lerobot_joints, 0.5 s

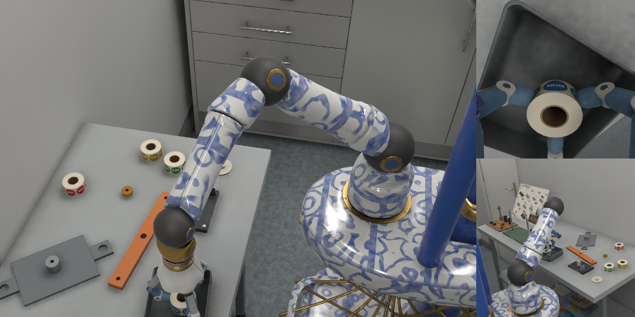R joints -10 50 51 90 -43 61 -114, 434 354 23, 0 1 -100, -99 -12 0, 48, tips 0 -33 136, 27 16 133, -28 15 133. Torso joints 496. Base. Camera 171 975 1152, 15 -67 -73, -98 -21 -1
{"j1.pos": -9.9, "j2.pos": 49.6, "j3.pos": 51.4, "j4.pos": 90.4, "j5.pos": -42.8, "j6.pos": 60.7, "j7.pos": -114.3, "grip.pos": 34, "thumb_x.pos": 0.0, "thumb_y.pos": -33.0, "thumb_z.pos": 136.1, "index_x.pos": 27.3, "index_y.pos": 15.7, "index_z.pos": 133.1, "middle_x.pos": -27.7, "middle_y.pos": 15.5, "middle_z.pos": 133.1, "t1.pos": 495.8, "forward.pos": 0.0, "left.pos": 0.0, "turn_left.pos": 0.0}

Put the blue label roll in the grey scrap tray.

{"j1.pos": -10.0, "j2.pos": 50.0, "j3.pos": 51.0, "j4.pos": 90.8, "j5.pos": -43.1, "j6.pos": 59.9, "j7.pos": -114.0, "grip.pos": 35, "thumb_x.pos": 0.0, "thumb_y.pos": -33.7, "thumb_z.pos": 136.8, "index_x.pos": 28.2, "index_y.pos": 16.1, "index_z.pos": 133.2, "middle_x.pos": -28.6, "middle_y.pos": 15.8, "middle_z.pos": 135.0, "t1.pos": 495.8, "forward.pos": 0.2, "left.pos": 0.0, "turn_left.pos": 0.0}
